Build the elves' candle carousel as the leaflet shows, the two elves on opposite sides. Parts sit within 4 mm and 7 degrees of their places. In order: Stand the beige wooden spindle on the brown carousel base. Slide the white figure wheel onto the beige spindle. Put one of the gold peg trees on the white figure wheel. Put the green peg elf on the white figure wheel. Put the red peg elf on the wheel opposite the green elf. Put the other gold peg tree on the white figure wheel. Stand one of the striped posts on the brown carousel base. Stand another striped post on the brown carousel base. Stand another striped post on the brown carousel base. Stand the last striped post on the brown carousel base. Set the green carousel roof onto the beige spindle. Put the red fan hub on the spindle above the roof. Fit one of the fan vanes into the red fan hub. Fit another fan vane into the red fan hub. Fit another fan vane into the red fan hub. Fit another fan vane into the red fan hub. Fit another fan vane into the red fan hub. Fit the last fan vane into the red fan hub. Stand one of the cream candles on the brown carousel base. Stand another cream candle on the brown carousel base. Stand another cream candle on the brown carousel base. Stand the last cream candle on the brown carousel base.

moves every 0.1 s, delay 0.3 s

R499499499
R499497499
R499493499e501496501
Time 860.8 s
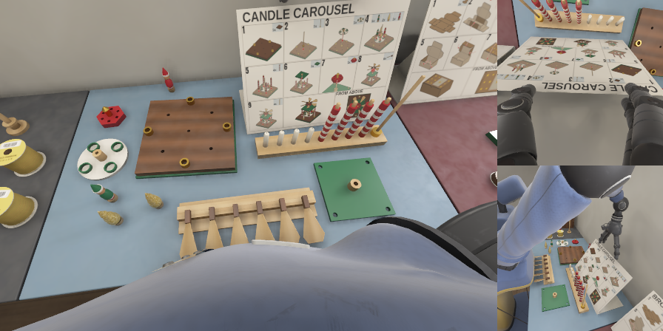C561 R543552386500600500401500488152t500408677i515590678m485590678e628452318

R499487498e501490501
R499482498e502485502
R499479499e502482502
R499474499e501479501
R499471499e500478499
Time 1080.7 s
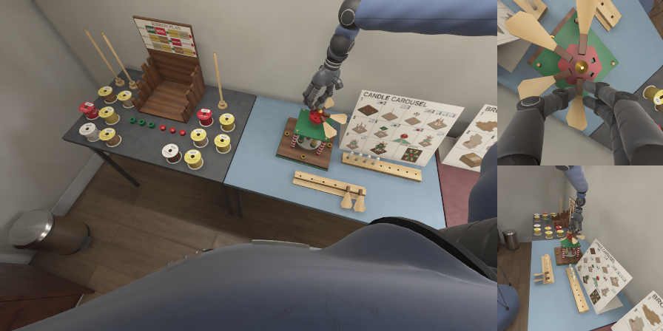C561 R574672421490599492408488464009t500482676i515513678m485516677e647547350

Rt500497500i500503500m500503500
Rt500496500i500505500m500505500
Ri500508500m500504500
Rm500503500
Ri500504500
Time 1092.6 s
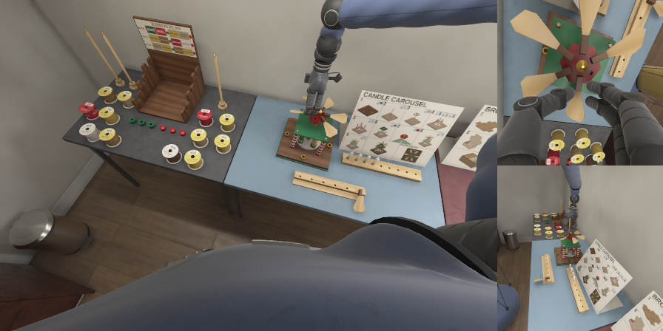C561 R567668412499599487491487401019t500479676i515520677m485521677e640541355

R510506448502485501500m500502500e527502477
R515512448502483501500
R518516451502482500500
R520517454502481500500
R521517458502481500500
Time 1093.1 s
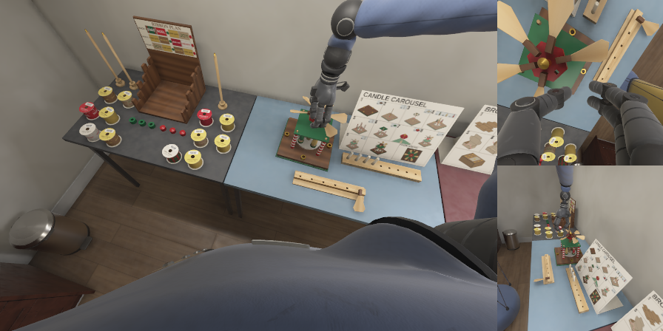C561 R569665393501600490510490401028t500474677i515525678m485524678e651537346

R522518460502481500500e526509471
R523518463502481500500
R524518465502481499500
R525519466502481499500
R526521467502481499500
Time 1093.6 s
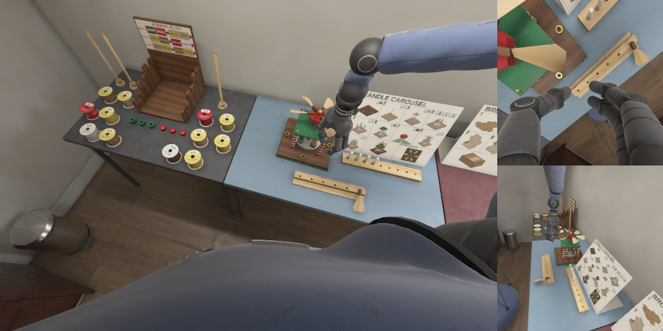C561 R581676367503600496548495412029t500473677i515525678m485525678e665543332

R528521468502481498500
R530522469502481498500e522510462
R532524470502481498500e522509459
R534525471501481498500
R536527473501482498500
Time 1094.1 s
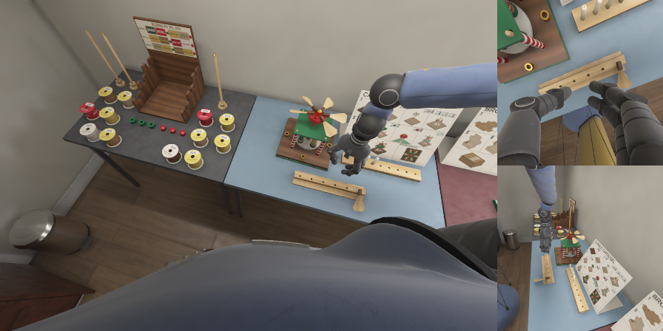C561 R594687352505600501574497432029t500473677i515525678m485525678e677549315

R538530475502483498500
R538531481502484498500
R537533486501486498500
R526529492501490498500
R515523497501494499500
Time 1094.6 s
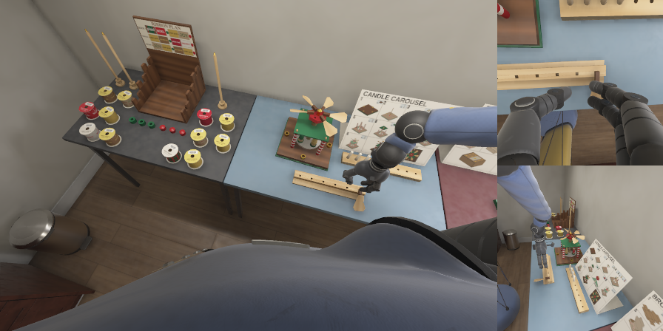C561 R615703336508600506593495465029t500473677i515525678m485525678e687554293

R505512500501497500500
hold
hold
R499498498
R499500498
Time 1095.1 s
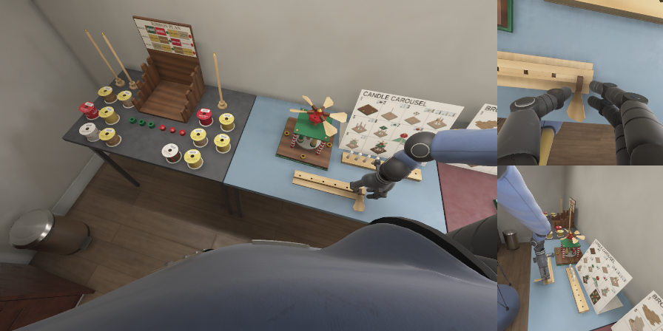C561 R625716334508599508597494478029t500473677i515525678m485525678e689557285

R499505498
R499510498t500504500i500496500m500496500e498506503
R499512499501500499500t500502500i500498500m500498500e498509503
R499512498t500505498i500496499m500496499e498509503
R498506499t500501500i500499500m500499500
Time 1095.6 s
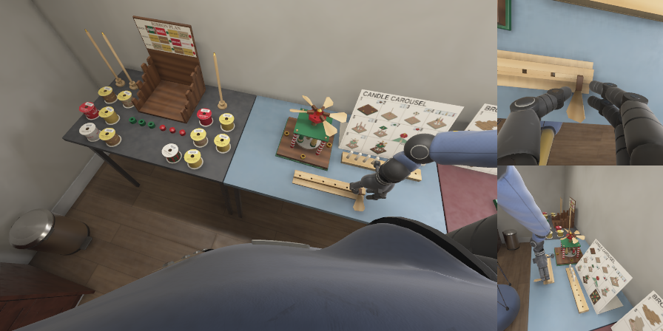C561 R625717334508599508597494478029t500473677i515525678m485525678e689557286

R499500499t500503499i500497499m500497499
Rt500505499i500496499m500496499
R499499499t500504499i500497499m500497499
Rt500505499i500496499m500496499
Rt500504499i500497499m500496499
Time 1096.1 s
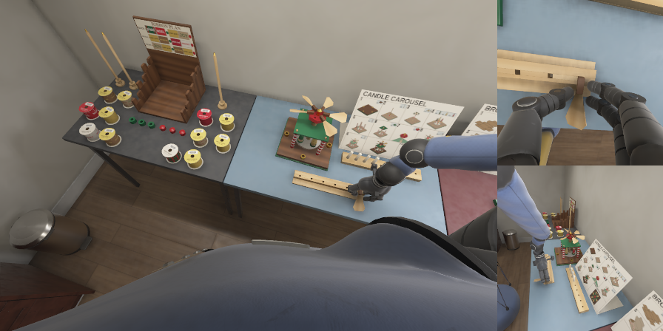C561 R625722333509599509597493478021t500478676i515521677m485521677e688561287

Rt500501501i500498501m500498501
Rt500496502m500503502
Ri500499502
Ri500497501
Ri500497501
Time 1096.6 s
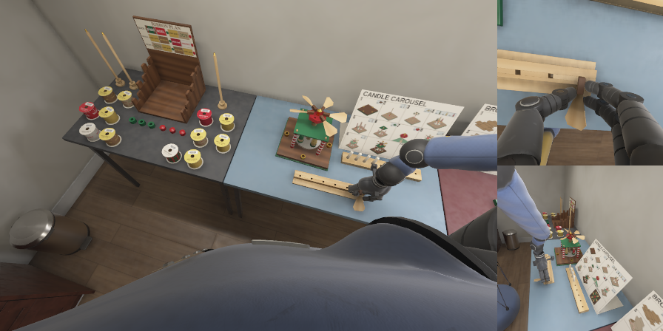C561 R625722333509599509597493478012t500482675i515517677m485518677e688561287

Ri500496501m500501500
Ri500496500
Ri500495500
Ri500494500
hold
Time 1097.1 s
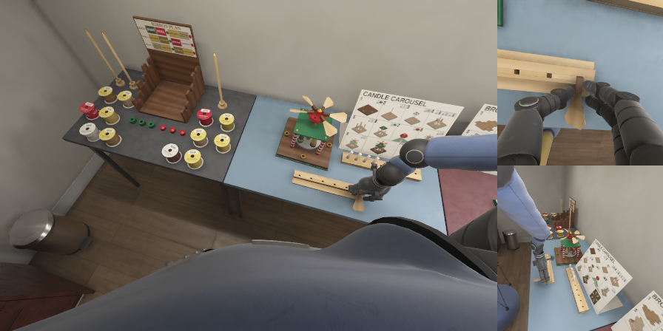C561 R625721334509599509597493478016t500479677i515514678m485520679e688560287

Rt500502499i500499499m500498499
Rt500505498i500497498m500496498
Rt500508497i500495497m500494498
Ri500494497m500494498
Ri500493497m500496499
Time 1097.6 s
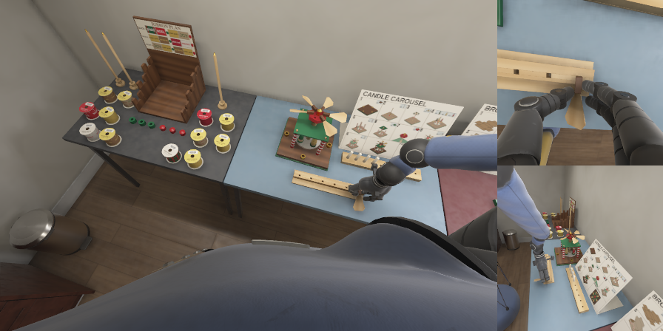C561 R625721334510599509597493477015t500479677i515512678m485520678e689560287

hold
Ri500493498
R499499499
R499494499
R499490499
R499487499
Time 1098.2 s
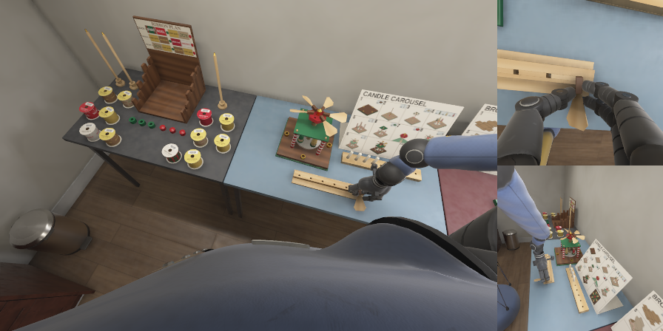C561 R625722334509599509597493477010t500481676i515512677m485516677e688561287

R499487499e503500488
R499491498
hold
hold
hold
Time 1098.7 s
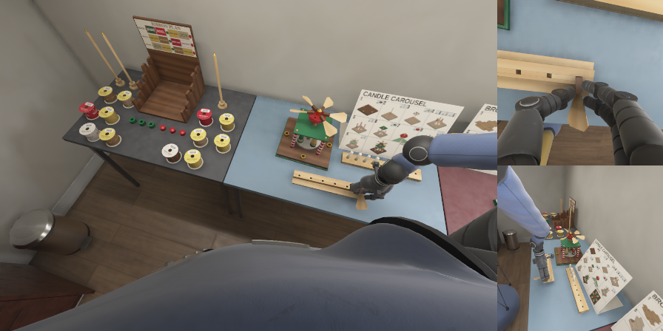C561 R625718334509599509597493478010t500481676i515511678m485516677e690560284

hold
R499503499
R499507499
R499509499
R499508499
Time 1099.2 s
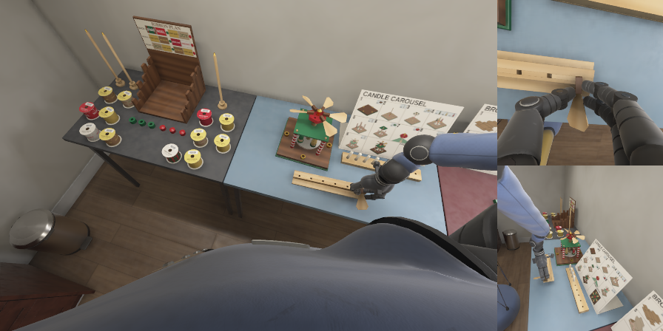C561 R625717333509599509597493478010t500481676i515511678m485516677e690560283

R499504499500502500500
R499501500500503500500
R499500500500503500500
R498499499500504500500
R498499499500504500500
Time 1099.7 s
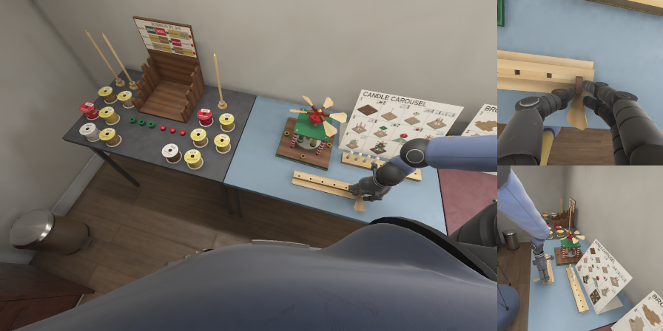C561 R625721333509599509597493477010t500481676i515511678m485516677e689562286

R498499499500503500500
R499498499500502500500
R499498499
hold
Rt500505499m500496499
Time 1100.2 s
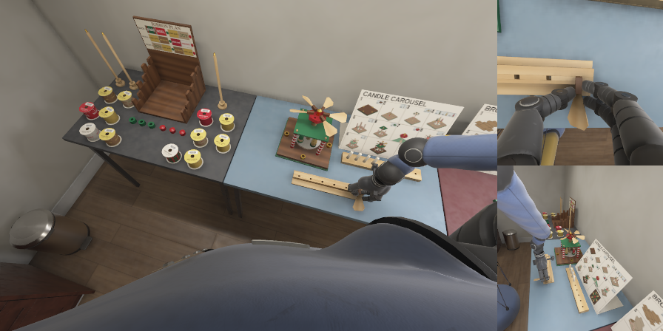C561 R625721333510599508595493471010t500481676i515511678m485516677e688562287

hold
hold
R500498499500500501500
R500498499500500503500
R500498499499500503500
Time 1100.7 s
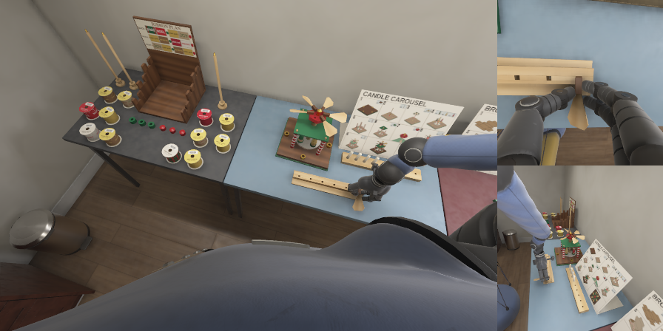C561 R625721333510599508595493469010t500481676i515511678m485516677e688562287

R501498499499499503500
R501498500499499503500
R500498500500500503500
R499494500500500502500
R499490499
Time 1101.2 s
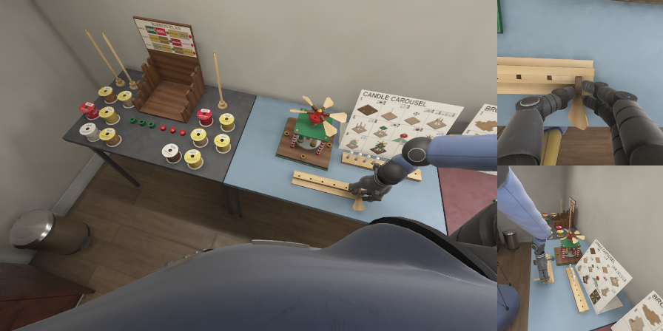C561 R625721333505600507595497470010t500481676i515511678m485516677e689561284

R499489499
R499490499
R500493499
hold
hold
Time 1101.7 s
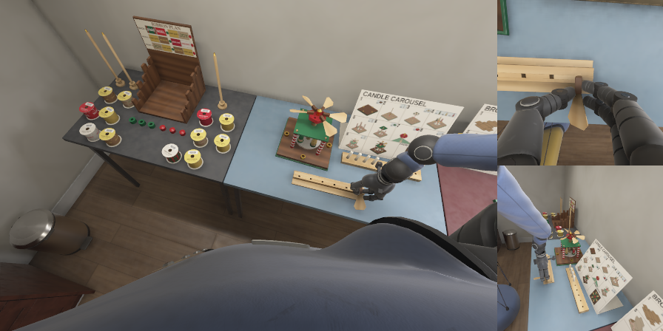C561 R625718334502600506596500470010t500481676i515511678m485516677e690560281

hold
hold
R495488498500501500500
R488477499500502500500
R477469502500503500500t500507498m500495498
R468465505500504501500
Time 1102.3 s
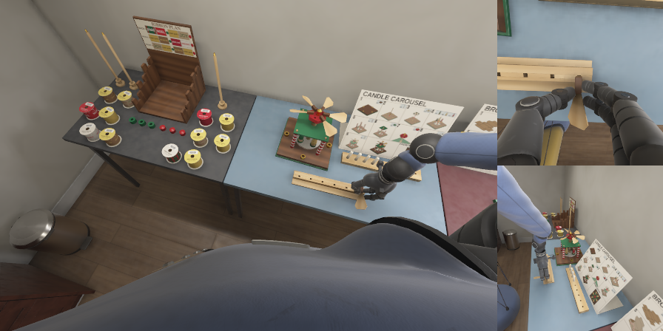C561 R625717334502600506596500470010t500481676i515511678m485516677e691559280

R462463511499504501500
R460465516499505501500e490498531
R460466521499506501500
R461467525499506501500
R463469526499507501500
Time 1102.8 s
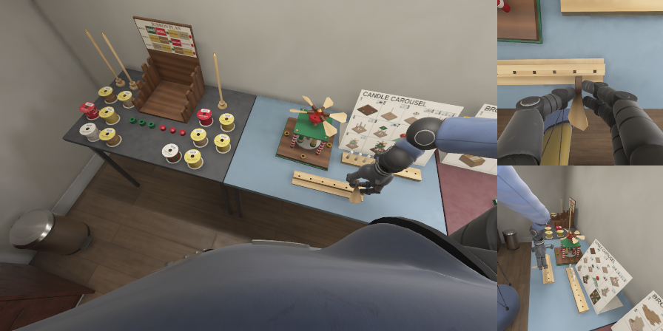C561 R615703336501600507594501465010t500481677i515511678m485516677e690558283

R464469529499507501500
R465469532499507501500
R467471534499507501500e480490539
R470473535499506501500e480488536
R471473539499506501500e479488535
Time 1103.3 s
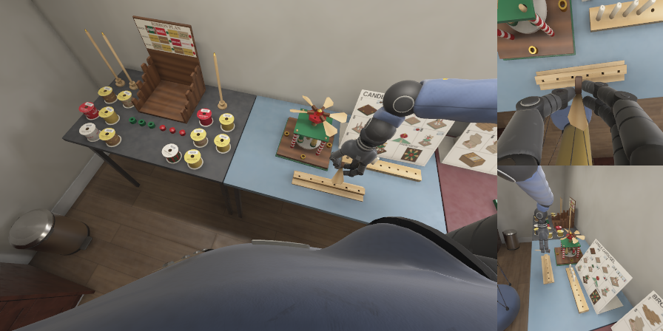C561 R593684350500600505589503454010t500481677i515511678m485515677e682556304

R474475540499507501500
R476476543500507501500
R481479544500506501500
R484482546500505501500
R489490546500504501500e482495522
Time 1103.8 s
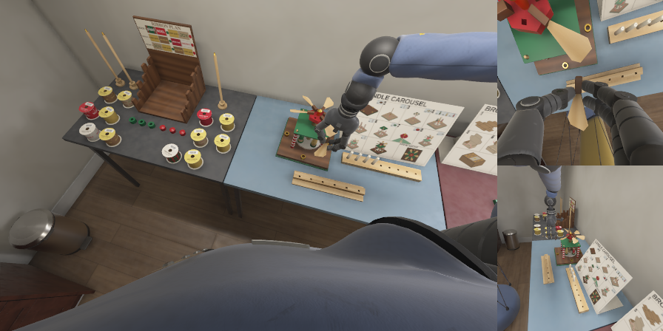C561 R579671369499600504583503444010t500481677i515511678m485515677e670550325

R495498544500503500500e483497520
R500508531501503500500e490503512
R502514516501502500500
R502509505
R500502499
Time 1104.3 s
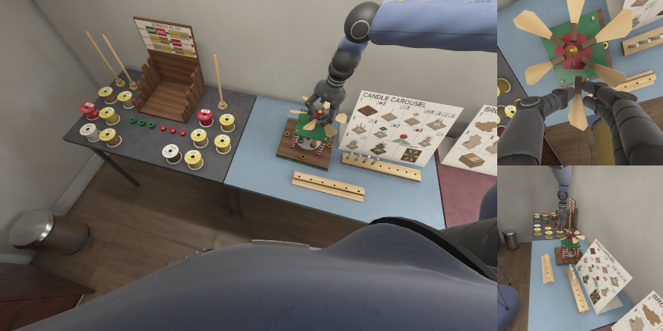C561 R571664396497600502576504435010t500481677i515511678m485515677e659547339

hold
Ri500495498
hold
R499501499501500501500
R499502499502500502500
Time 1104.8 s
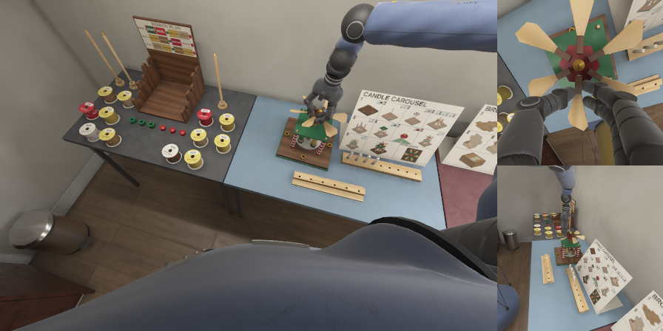C561 R571668401497600503575504434010t500481677i515511678m485515677e658549340

hold
hold
hold
R498502498
R499505498
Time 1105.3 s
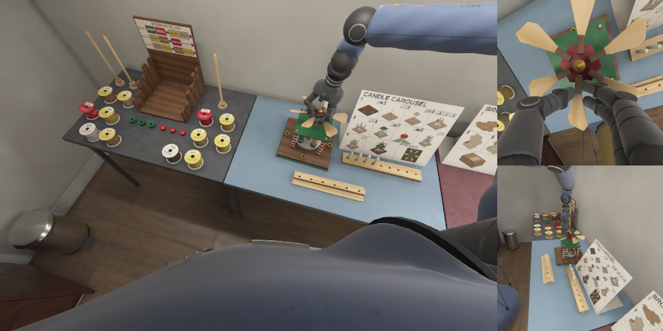C561 R571668401495600505575506434010t500481677i515511678m485515677e659549339

R499504498
R499500499
hold
hold
hold
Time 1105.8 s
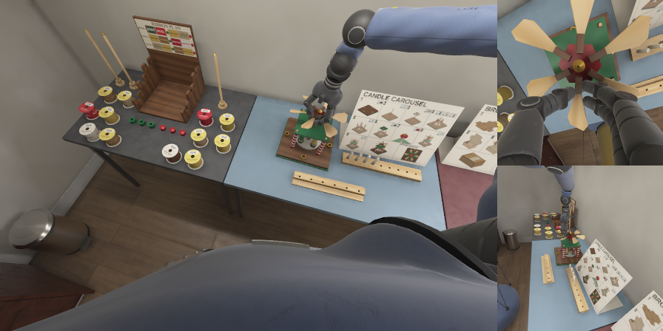C561 R571670401496600505575506434010t500481677i515511678m485515677e659550339

R499503498
R498507498500501500500
R496505500500506500500
R495500502500510500500
R494498503500514500500
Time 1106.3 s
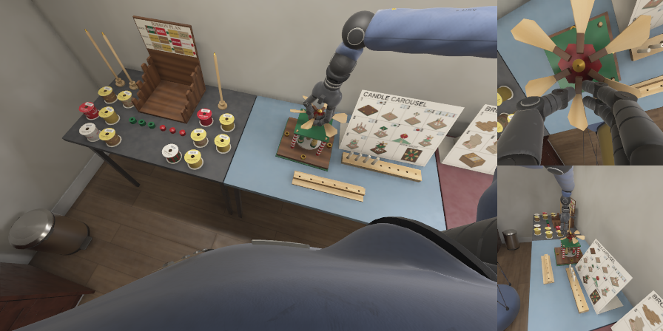C561 R571671401495600505575506434010t500481677i515511678m485515677e659551339

R494498503500516500500
R495499503500516500500
R495499503500516500500
R496500503500513500500e496501504
R497500502500510500500t500505498i500496499m500496499
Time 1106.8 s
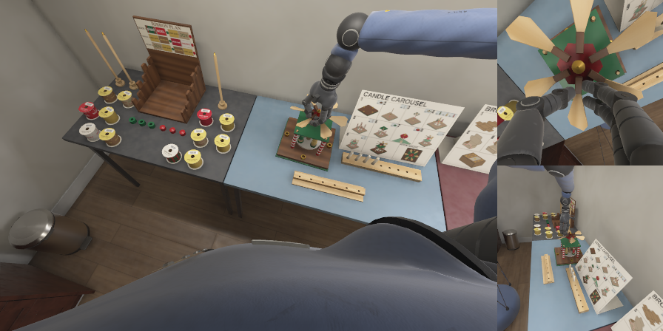C561 R569672402496600505558506419010t500481677i515511678m485515677e657552341

Rt500502500i500499500m500499500
Rt500499500i500501500m500501500
R499499499t500498500i500502500m500502500
Rt500497500i500504500m500503500
Rt500496500i500505500m500504500
